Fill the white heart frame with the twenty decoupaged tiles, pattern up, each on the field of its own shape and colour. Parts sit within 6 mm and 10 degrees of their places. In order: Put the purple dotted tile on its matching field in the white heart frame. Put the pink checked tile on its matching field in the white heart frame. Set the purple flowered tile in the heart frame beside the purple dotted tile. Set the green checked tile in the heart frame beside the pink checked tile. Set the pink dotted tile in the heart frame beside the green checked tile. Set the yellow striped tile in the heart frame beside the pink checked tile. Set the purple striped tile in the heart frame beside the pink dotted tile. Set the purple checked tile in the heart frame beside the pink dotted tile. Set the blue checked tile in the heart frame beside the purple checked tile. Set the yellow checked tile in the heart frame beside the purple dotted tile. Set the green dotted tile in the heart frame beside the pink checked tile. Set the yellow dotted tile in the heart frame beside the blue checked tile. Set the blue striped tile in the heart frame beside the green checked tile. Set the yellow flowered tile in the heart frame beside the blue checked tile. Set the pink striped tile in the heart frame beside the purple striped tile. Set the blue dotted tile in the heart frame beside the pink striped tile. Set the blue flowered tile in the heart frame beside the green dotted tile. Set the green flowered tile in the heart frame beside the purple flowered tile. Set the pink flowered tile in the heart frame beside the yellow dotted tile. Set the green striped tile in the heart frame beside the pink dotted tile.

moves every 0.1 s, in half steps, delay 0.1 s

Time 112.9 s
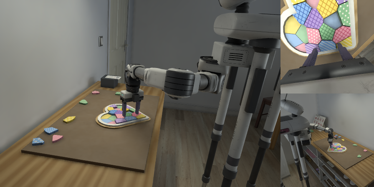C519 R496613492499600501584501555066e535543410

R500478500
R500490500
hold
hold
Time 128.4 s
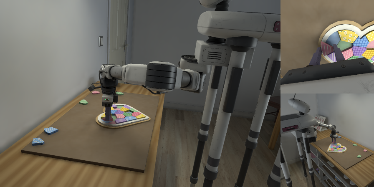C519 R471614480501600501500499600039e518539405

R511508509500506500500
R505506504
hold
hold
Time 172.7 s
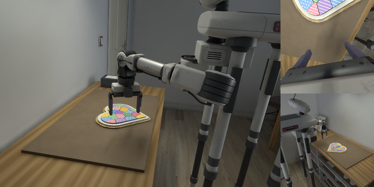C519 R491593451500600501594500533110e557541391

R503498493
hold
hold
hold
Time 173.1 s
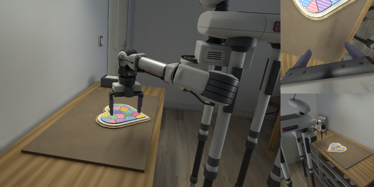C519 R491592450500600500594499533110e560541391

hold
hold
hold
hold
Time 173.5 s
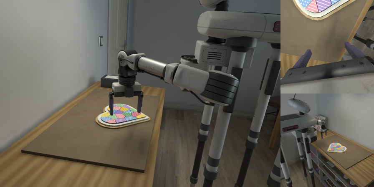C519 R491592450500600500594499533110e559541391

hold
hold
hold
hold
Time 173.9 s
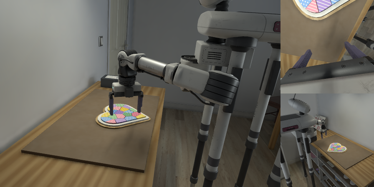C519 R491592450500600500594499533110e559541391

done
